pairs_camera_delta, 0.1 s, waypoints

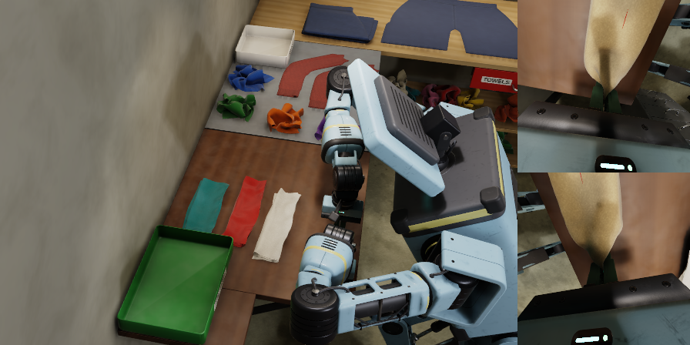R 229 180 1862, -5 79 61, -98 -15 12, 3. L 187 312 1712, -2 70 71, 98 15 -13, 5. Base. Camera 1387, 3 -75 -67

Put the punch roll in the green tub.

R: position x=+1 y=-16 z=-14 rotation rx=+0.4 ry=-0.3 rz=+0.4 grip=-3 | L: position x=+0 y=-16 z=-14 rotation rx=+0.5 ry=-0.2 rz=+0.0 grip=-5 | base forward=+0 left=+1 turn_left=+0.0
